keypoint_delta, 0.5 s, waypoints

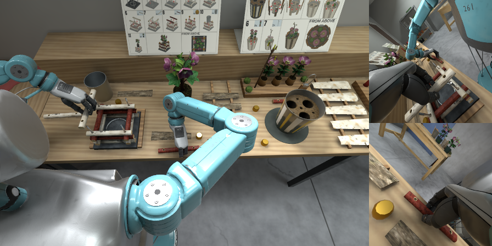R -12 771 330, 1 100 -4, 12 -4 -99, 16, tips 15 32 124, 21 63 125, 4 63 125. L -373 591 405, 3 100 -1, -100 3 5, 16, tips 16 -31 125, 21 -62 125, 4 -61 126. Base. Camera 787, 0 86 51, 100 1 0

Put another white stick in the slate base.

R500501500502499485498500515t500508498i500494499m500496499 L498514500516499501487500502t501488497i500507498m500506498 B500500500
